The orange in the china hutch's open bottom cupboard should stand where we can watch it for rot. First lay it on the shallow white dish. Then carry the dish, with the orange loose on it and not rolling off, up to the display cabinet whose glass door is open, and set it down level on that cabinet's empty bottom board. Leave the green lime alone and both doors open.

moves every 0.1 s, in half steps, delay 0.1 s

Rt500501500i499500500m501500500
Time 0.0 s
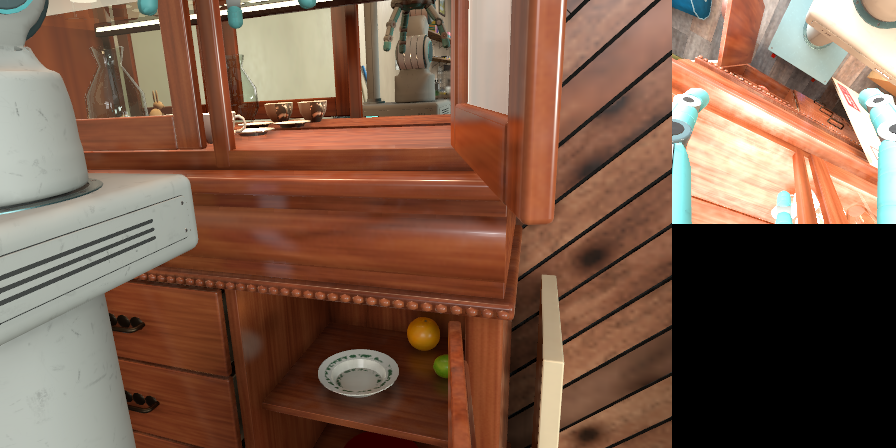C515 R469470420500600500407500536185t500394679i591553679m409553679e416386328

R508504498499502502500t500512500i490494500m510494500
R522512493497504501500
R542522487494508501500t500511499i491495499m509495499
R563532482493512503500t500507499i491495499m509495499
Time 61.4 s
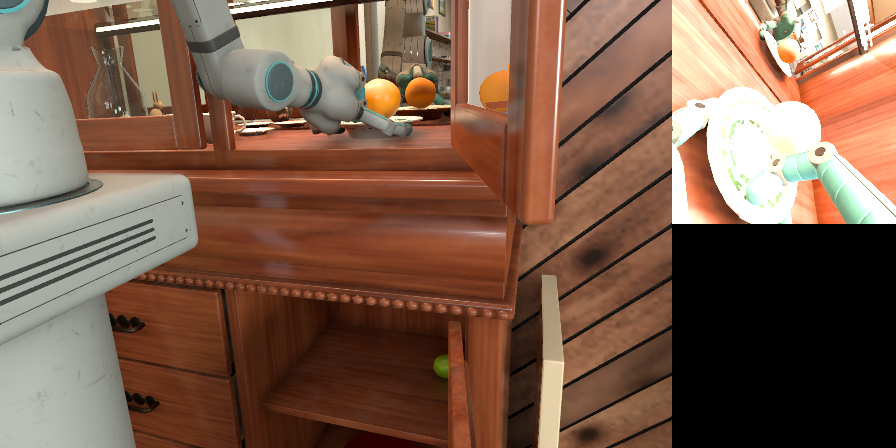C515 R516506482559518579575452455110t500416678i477487621m427540679e440400388

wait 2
Rt500499500i502501501m497502500
hold
Rm496503499
Rt500501501i501500500m496503499
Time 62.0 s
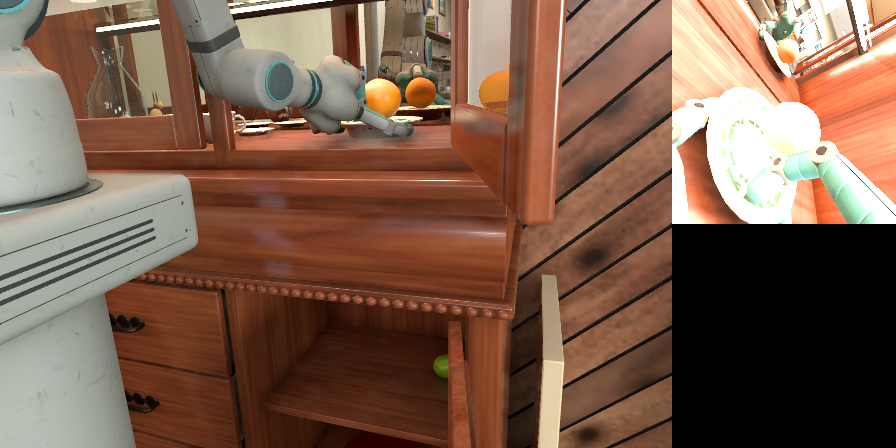C515 R516506483559518579575452455112t500414678i479488622m424542679e440400388

R498502499t500502501i500500499m498501500
hold
Rt500502501m501499501
hold
hold
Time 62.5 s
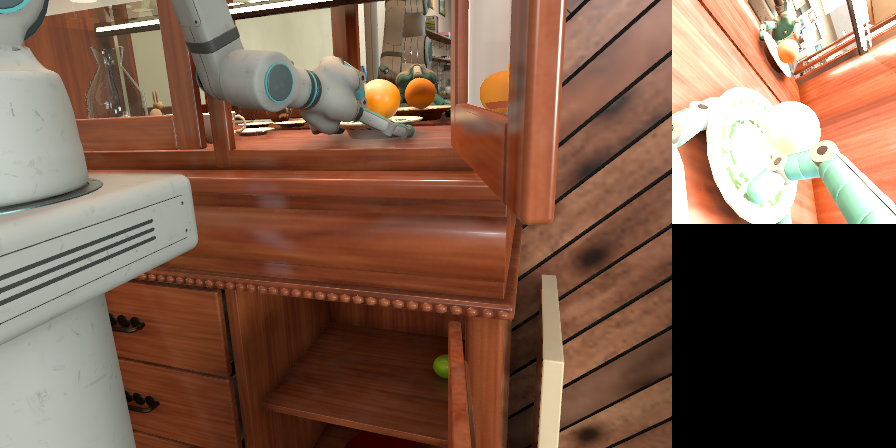C515 R516506482559518579575452455113t500414679i479488622m422543679e440400388

Rt500500501
Rt500499500
Rt500497500
R502500501499500502500
R502500501496500502500
R500498500492500504500t500498500m500501500
R498498499491500506500
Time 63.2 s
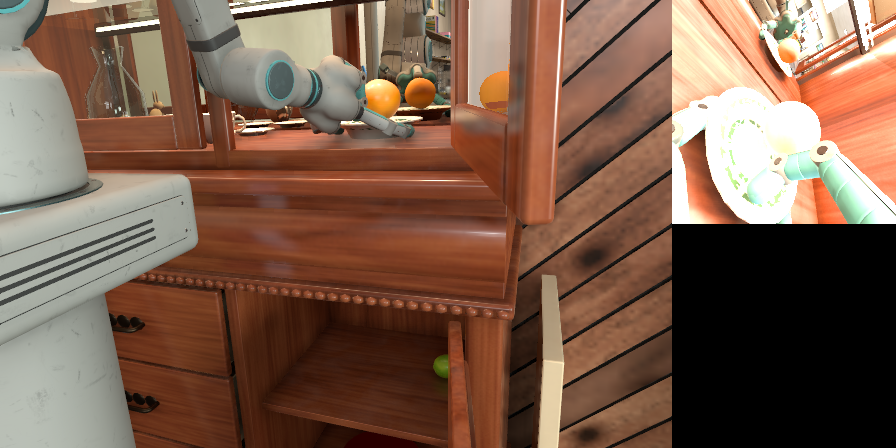C515 R516506483559519579575452455115t500412680i479488622m423543679e440400387

R498498496491500506500t500498500
R487502484492500504500t500498500m500501500
R477500470495500504500
R469496460t500498500
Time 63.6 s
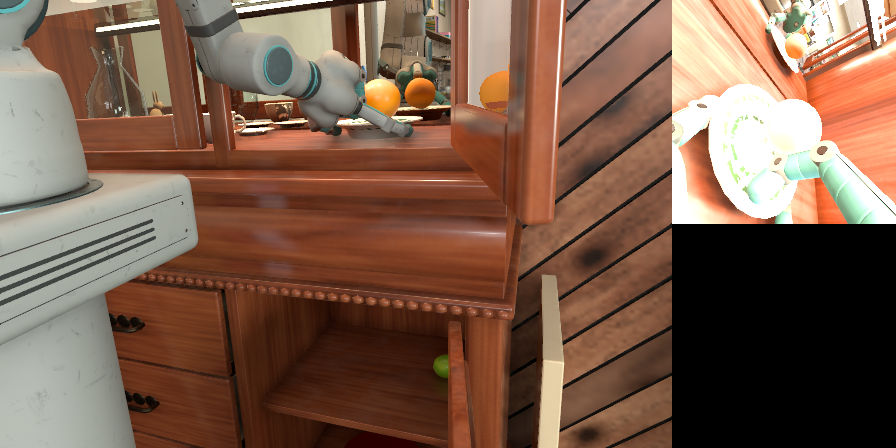C515 R515507481558526577577452458116t500409680i479488622m423544679e439397384

R464494454497500501500
R455490441t500498500
R448484431
R443480423t500498500
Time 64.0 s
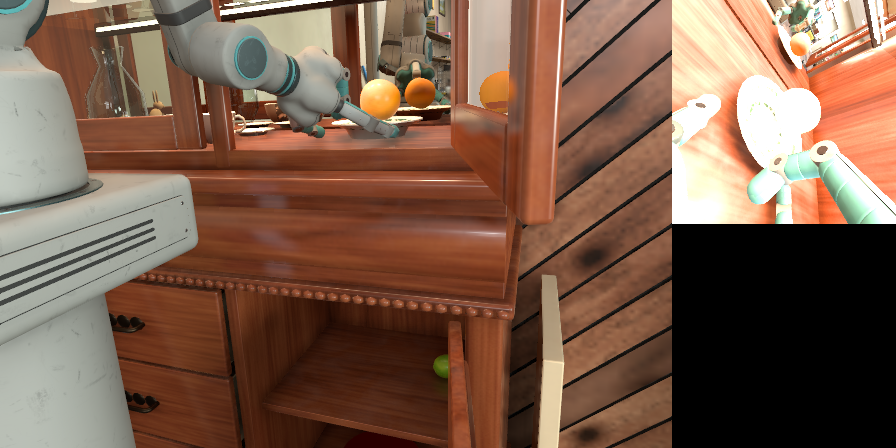C515 R507505470558528577578452459118t500407679i479488622m423544679e434393374

R441480424
R446480430t500498499
R455484438t500498499
R467488456e481502422
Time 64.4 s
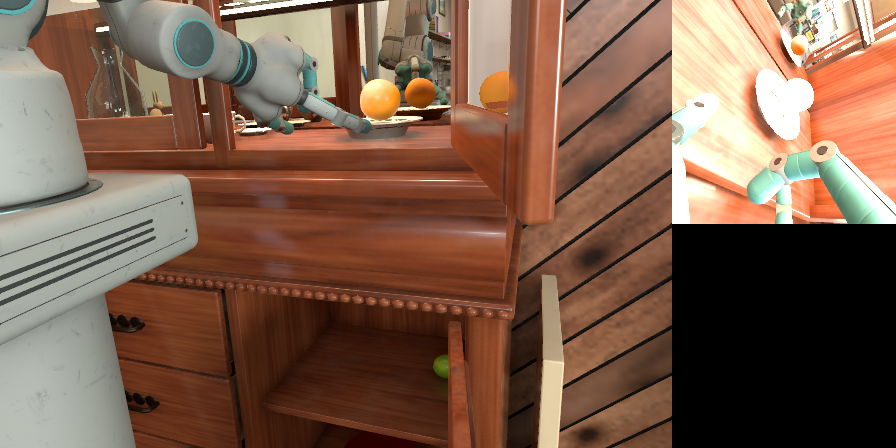C515 R495501454558528577578452459119t500405679i479488622m423544679e426389354

R477492473t500500501e486510435
R490496486t500501500
R498498496t500500501
Rt500498500
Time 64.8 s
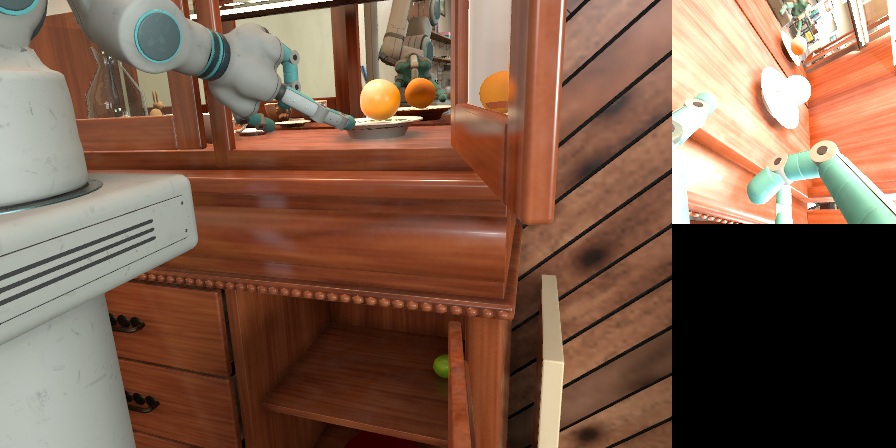C515 R490499446558528577578452459120t500404679i479488622m423544679e423390341

Rt500499500
Rt500501500i510506519
Rt500505500i528516539
Rt500501500i552530547m495503500
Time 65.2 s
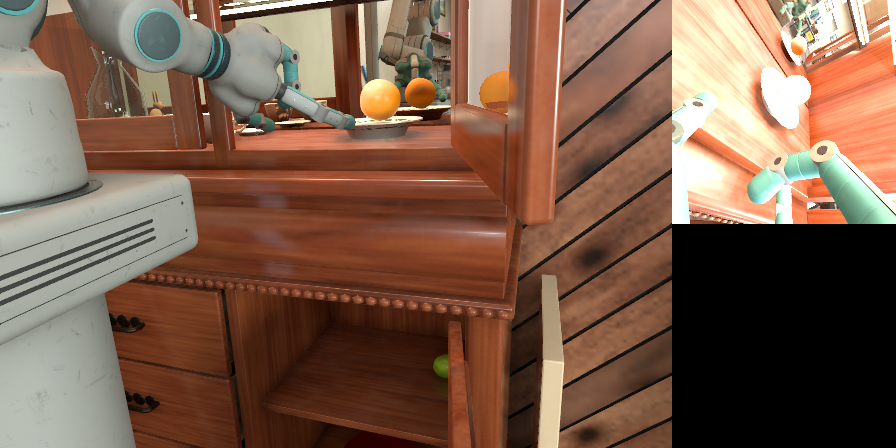C515 R490499447558528577578452459119t500403679i480489624m423544679e423390341

Rt500489499i575543541m489506501
Rt500488500i577544526m491506501
Rt500492500i557533512m494504501
Rt500498500i534520500m495503499
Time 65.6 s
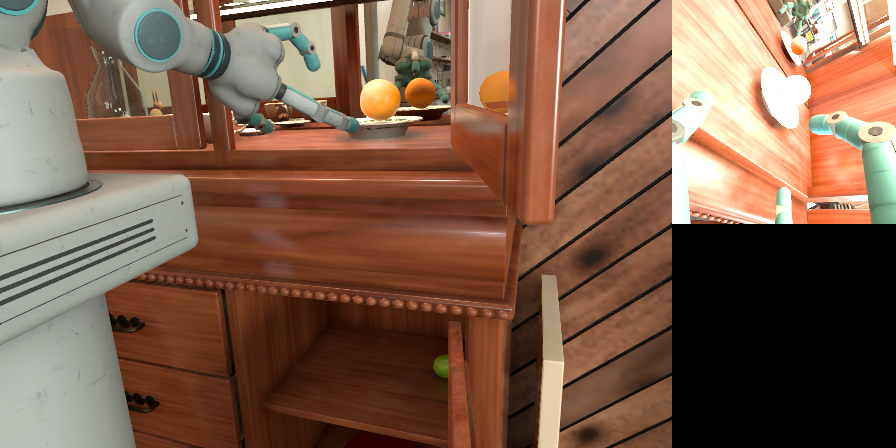C515 R490499447558528577578452459156t500396679i551529680m413550679e423390341

Ri520512496
hold
Rm499501500
hold
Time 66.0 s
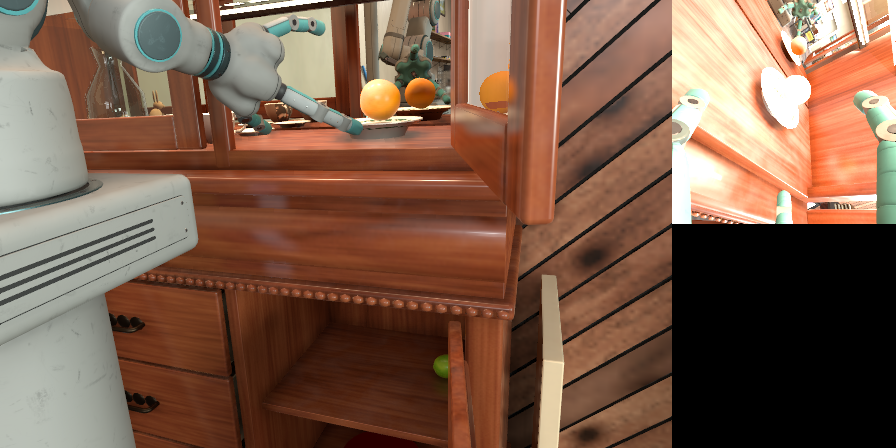C515 R490499447558528577578452459185t500394679i589551680m409552679e423390341

hold
hold
hold
hold
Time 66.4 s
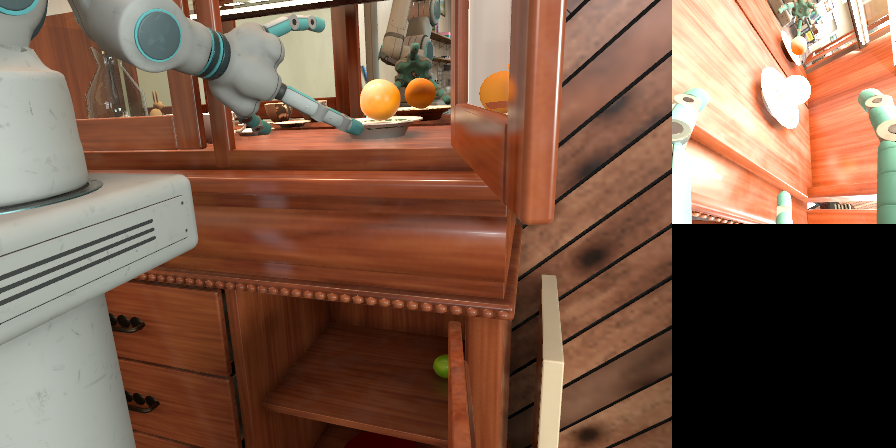C515 R490499447558528577578452459185t500394679i591553679m408553679e423390341

hold
hold
hold
hold
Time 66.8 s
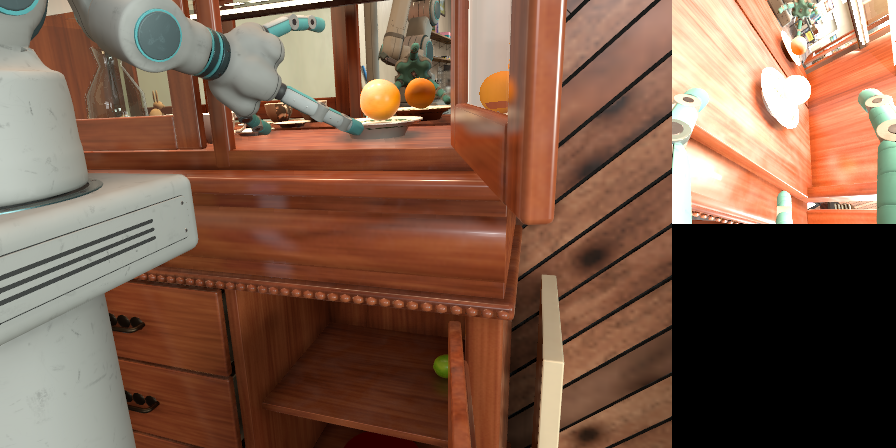C515 R490499447558528577578452459185t500394679i591553679m408553679e423390341

done
